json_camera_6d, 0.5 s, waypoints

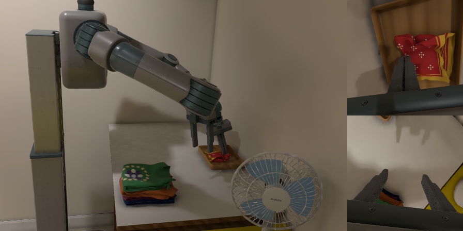R 124 133 1420, 9 95 31, 65 19 -74, 80. L 268 190 1753, 28 89 37, -94 34 -10, 2. Base. Camera 1539, 5 -95 -32
{"right": {"position": [0.124, 0.133, 1.420], "rotation": [0.758, -0.267, 0.595, 0.646, 0.187, -0.740], "gripper": 0.080}, "left": {"position": [0.268, 0.190, 1.753], "rotation": [0.210, 0.314, -0.926, -0.935, 0.340, -0.097], "gripper": 0.002}, "base": [0.000, 0.000, 0.000]}

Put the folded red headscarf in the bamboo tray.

{"right": {"position": [0.125, 0.133, 1.420], "rotation": [0.759, -0.267, 0.594, 0.645, 0.187, -0.741], "gripper": 0.080}, "left": {"position": [0.273, 0.199, 1.758], "rotation": [0.210, 0.314, -0.926, -0.935, 0.342, -0.096], "gripper": 0.000}, "base": [0.000, 0.000, 0.000]}
